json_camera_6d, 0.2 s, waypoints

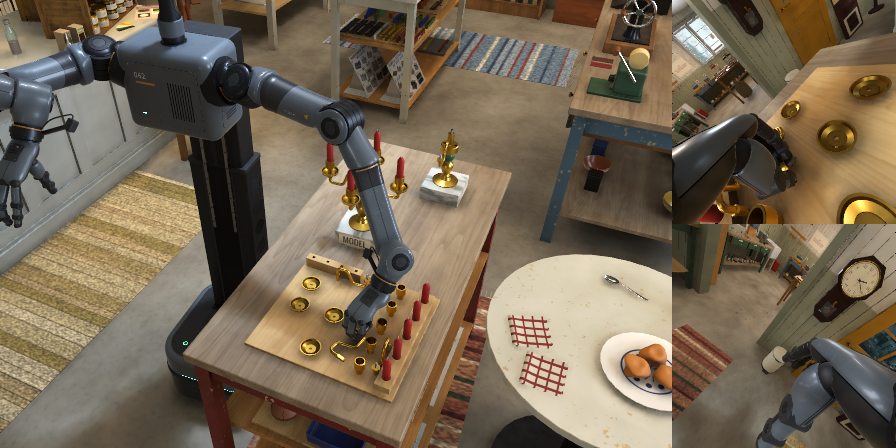R -646 -42 1285, 0 77 63, -35 59 -73, 96, tips 17 -13 122, 29 106 123, 6 107 125, -18 107 121. L 54 268 1531, -4 77 63, 70 -43 57, 12, tips 17 -31 123, 25 -60 124, 6 -59 125, -13 -40 62. Base. Camera 1205, 0 -78 -63
{"right": {"position": [-0.646, -0.042, 1.285], "rotation": [0.937, 0.221, -0.271, -0.350, 0.592, -0.726], "gripper": 0.096, "thumb": [0.017, -0.013, 0.122], "index": [0.029, 0.106, 0.123], "middle": [0.006, 0.107, 0.125], "ring": [-0.018, 0.107, 0.121]}, "left": {"position": [0.054, 0.268, 1.531], "rotation": [-0.714, -0.466, 0.522, 0.699, -0.431, 0.571], "gripper": 0.012, "thumb": [0.017, -0.031, 0.123], "index": [0.025, -0.060, 0.124], "middle": [0.006, -0.059, 0.125], "ring": [-0.013, -0.040, 0.062]}, "base": [0.000, 0.000, 0.000]}

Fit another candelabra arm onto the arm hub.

{"right": {"position": [-0.646, -0.042, 1.286], "rotation": [0.937, 0.221, -0.271, -0.350, 0.592, -0.726], "gripper": 0.096, "thumb": [0.017, -0.013, 0.122], "index": [0.029, 0.106, 0.124], "middle": [0.006, 0.107, 0.125], "ring": [-0.018, 0.107, 0.121]}, "left": {"position": [0.055, 0.249, 1.516], "rotation": [-0.720, -0.471, 0.509, 0.692, -0.435, 0.576], "gripper": 0.000, "thumb": [0.018, -0.046, 0.119], "index": [0.024, -0.054, 0.122], "middle": [0.006, -0.050, 0.120], "ring": [-0.013, -0.040, 0.060]}, "base": [0.000, 0.000, 0.000]}
